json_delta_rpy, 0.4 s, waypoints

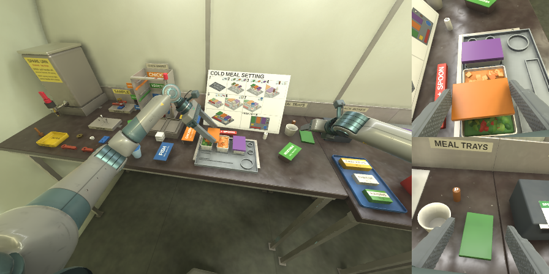R 796 -411 69, 74 -10 -67, -14 -99 -1, 84. L 684 68 80, 4 -69 -72, -100 -5 0, 94. Base. Camera 139 12 543, 73 12 -67, 17 -99 0

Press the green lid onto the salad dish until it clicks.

{"right": {"position": {"x": -0.1, "y": 0.0, "z": 0.0}}, "left": {"position": {"x": -7.0, "y": -3.7, "z": -1.6}, "rotation": {"roll": 0.0, "pitch": -0.2, "yaw": -2.6}, "grip": 0.70}, "base": {"forward": -0.1, "left": 0.1, "turn_left": 0.0}}
